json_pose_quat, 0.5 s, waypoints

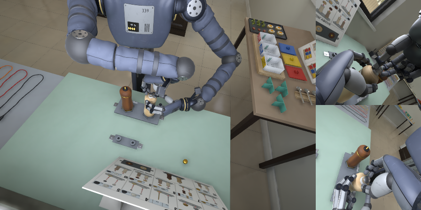R 378 63 186, -1 1 -100, -56 -83 0, 23, tips 15 28 124, 24 66 125, 7 66 125, -10 40 66, -21 39 59. L 382 67 150, -50 -87 0, -87 50 0, 46, tips 15 -15 124, 24 -76 125, 7 -77 125, -10 -43 56, -22 -42 51. Base. Camera 788 42 711, -55 8 -83, 1 100 9
{"right": {"position": [0.378, 0.063, 0.186], "rotation": [0.002, -0.957, 0.292, 0.004], "gripper": 0.023, "thumb": [0.015, 0.028, 0.124], "index": [0.024, 0.066, 0.125], "middle": [0.007, 0.066, 0.125], "ring": [-0.010, 0.040, 0.066], "little": [-0.021, 0.039, 0.059]}, "left": {"position": [0.382, 0.067, 0.150], "rotation": [0.612, 0.354, -0.613, 0.353], "gripper": 0.046, "thumb": [0.015, -0.015, 0.124], "index": [0.024, -0.076, 0.125], "middle": [0.007, -0.077, 0.125], "ring": [-0.010, -0.043, 0.056], "little": [-0.022, -0.042, 0.051]}, "base": [0.000, 0.000, 0.000]}

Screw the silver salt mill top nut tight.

{"right": {"position": [0.379, 0.062, 0.185], "rotation": [0.002, -0.958, 0.287, 0.001], "gripper": 0.022, "thumb": [0.014, 0.028, 0.124], "index": [0.024, 0.063, 0.126], "middle": [0.007, 0.064, 0.125], "little": [-0.021, 0.040, 0.059]}, "left": {"rotation": [0.612, 0.355, -0.613, 0.352], "gripper": 0.032, "thumb": [0.018, -0.047, 0.116], "index": [0.022, -0.061, 0.122], "middle": [0.006, -0.059, 0.118], "ring": [-0.011, -0.043, 0.055], "little": [-0.021, -0.042, 0.051]}}
